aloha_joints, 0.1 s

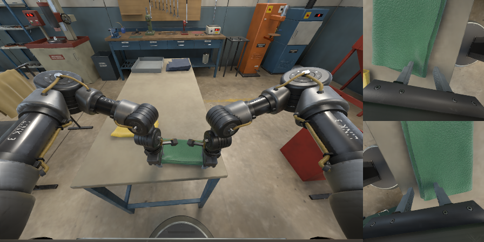R joints 96 17 -112 126 -67 -14 109, 409 -108 855, 11 8 -99, 99 -4 10, 50. L joints 95 17 -110 123 -69 -12 102, 416 100 855, 9 -9 -99, -99 4 -10, 50. Torso joints 706. Base. Head 0 45. Camera 131 0 1405, 71 0 -71, 0 -100 0
[1.655, 0.291, -1.912, 2.153, -1.196, -0.218, 1.780, 0.46, 1.680, 0.290, -1.954, 2.200, -1.174, -0.244, 1.897, 0.46, 0.706, 0.000, 0.000, 0.000, -0.001, 0.785]

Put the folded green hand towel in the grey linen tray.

[1.637, 0.286, -1.923, 2.152, -1.194, -0.254, 1.776, 0.46, 1.661, 0.282, -1.964, 2.196, -1.174, -0.275, 1.899, 0.46, 0.706, 0.000, 0.000, 0.000, 0.000, 0.785]
